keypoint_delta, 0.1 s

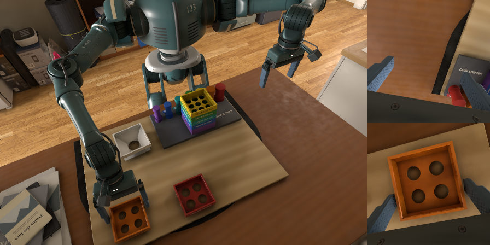R -203 642 192, 16 91 -39, -93 0 -37, 109. L 302 487 585, 1 100 0, -92 0 -40, 109. Base. Camera 683, -4 77 63, 100 5 0

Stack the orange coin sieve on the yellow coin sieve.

R500504500 L500500500500500500500500500 B500500500
